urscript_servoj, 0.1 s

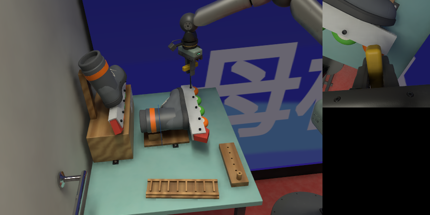R joints 49 48 30 72 -25 66 -47, 575 -336 200, -1 0 -100, 50 -87 0, 17. Torso joints 582. Base. Camera 750 792 833, -2 -81 -58, -99 8 -7
servoj([0.8568, 0.8459, 0.5294, 1.2590, -0.4317, 1.1529, -0.8199])
rq_move(216)
set_torso([0.582])
set_base([0.000, 0.000, 0.0000])

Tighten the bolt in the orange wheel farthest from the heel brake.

servoj([0.7985, 0.8256, 0.4200, 1.2577, -0.3395, 1.1340, -0.4117])
rq_move(255)
